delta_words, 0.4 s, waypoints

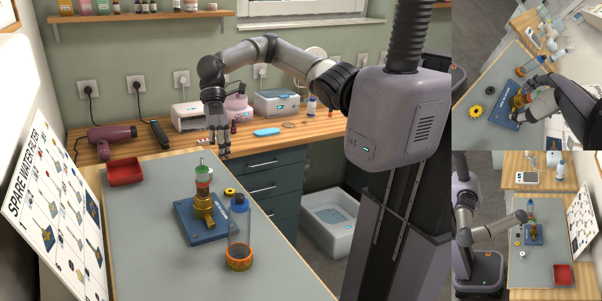R -14 357 727, -1 100 0, 16 0 -99, 56, tips 13 5 105, 20 73 106, 5 74 105, -9 34 55. Base. Camera 533, 0 45 89, 100 1 0

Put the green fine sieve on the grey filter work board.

R left 43 up 34 near 71 cw 18 open 1t500500500i500501500m500500500r500500500 B500500500
